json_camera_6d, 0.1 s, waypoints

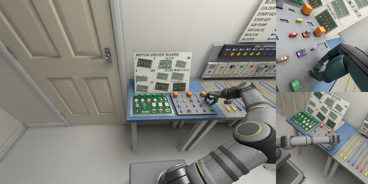R 472 69 693, -1 74 67, -42 -61 67, 12, tips 12 22 105, 13 57 106, 6 37 62. Base. Camera 550, 0 -74 -67
{"arm": {"position": [0.472, 0.069, 0.693], "rotation": [-0.909, 0.274, -0.314, -0.417, -0.610, 0.674], "gripper": 0.012, "thumb": [0.012, 0.022, 0.105], "index": [0.013, 0.057, 0.106], "middle": [0.006, 0.037, 0.062]}, "base": [0.000, 0.000, 0.000]}

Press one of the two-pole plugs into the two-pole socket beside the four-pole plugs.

{"arm": {"position": [0.472, 0.069, 0.693], "rotation": [-0.909, 0.274, -0.314, -0.417, -0.609, 0.674], "gripper": 0.013, "thumb": [0.011, 0.021, 0.105], "index": [0.013, 0.057, 0.106], "middle": [0.006, 0.037, 0.062]}, "base": [0.000, 0.000, 0.000]}
